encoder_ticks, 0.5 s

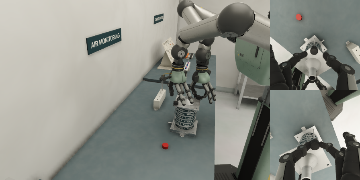R joints 116 14 -114 131 -59 9 69, 339 -32 193, -4 3 -100, -70 71 5, 19, tips 0 -20 144, 23 78 145, 0 17 146, -23 78 145. L joints 114 13 -113 103 -68 19 -69, 489 26 226, -1 -1 -100, 37 -93 1, 40, tips 0 30 145, 23 -103 129, 0 -28 146, -23 -103 129. Torso joints 780. Base. Camera 721 896 681, -2 -90 -43, -100 3 -1
3364,2211,753,3536,1381,2155,2833,19,0,-20,144,23,78,145,0,17,146,-23,78,145,3342,2201,765,3219,1278,2264,1258,40,0,30,145,23,-103,129,0,-28,146,-23,-103,129,780,0,0,2048

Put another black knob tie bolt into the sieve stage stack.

3371,2195,753,3559,1374,2110,2839,21,0,-21,144,23,78,145,0,18,146,-23,78,145,3298,2205,757,3199,1290,2264,1284,25,0,20,143,23,-101,131,0,-14,143,-23,-101,131,780,0,0,2048
